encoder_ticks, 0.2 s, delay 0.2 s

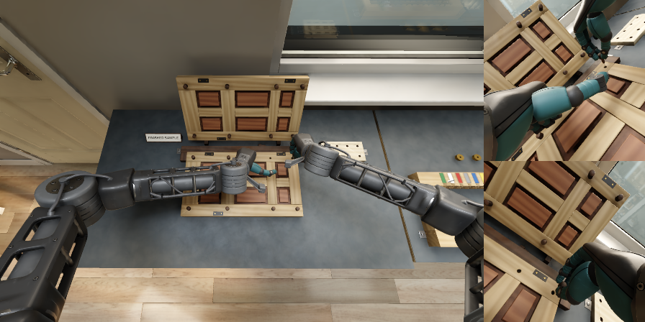R joints 50 51 -82 106 23 -59 73, 524 -197 75, 0 0 -100, 100 0 0, 5, tips 15 35 124, 24 54 125, 6 56 125, -11 43 56. L joints 57 24 -96 100 19 -65 76, 471 -22 64, 1 0 -100, -96 29 0, 0, tips 109 -41 66, 20 -42 64, 5 -40 64, -10 -38 58. Torso joints 427. Base. Head 0 69. Camera 216 0 785, 36 0 -93, 0 -100 0
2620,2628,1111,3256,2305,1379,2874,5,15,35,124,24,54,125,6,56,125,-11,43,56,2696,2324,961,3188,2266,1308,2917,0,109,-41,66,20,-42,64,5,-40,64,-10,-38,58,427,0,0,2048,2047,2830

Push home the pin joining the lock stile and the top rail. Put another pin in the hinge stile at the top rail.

2612,2622,1109,3246,2294,1386,2879,0,15,41,122,23,52,124,6,52,122,-11,43,56,2696,2324,961,3188,2266,1308,2917,0,109,-41,66,20,-41,64,5,-40,65,-10,-38,58,427,0,0,2048,2048,2830
